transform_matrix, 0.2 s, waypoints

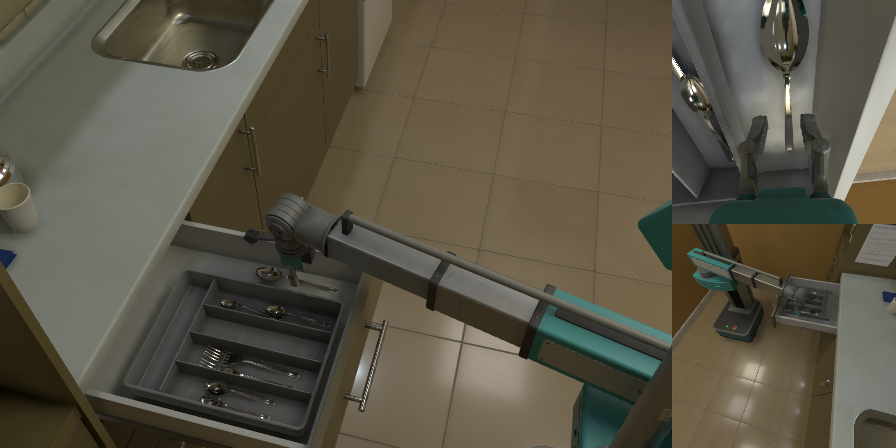R 268 794 46, 7 0 -100, 100 0 7, 31. Camera -565 440 1210, 63 20 -75, 27 -96 -3
matrix: 0.001 0.997 0.072 0.268 1.000 -0.001 -0.001 0.794 -0.001 0.072 -0.997 0.046; gripper: 0.031

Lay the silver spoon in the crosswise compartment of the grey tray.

matrix: 0.001 0.997 0.074 0.268 1.000 -0.001 -0.001 0.793 -0.001 0.074 -0.997 0.039
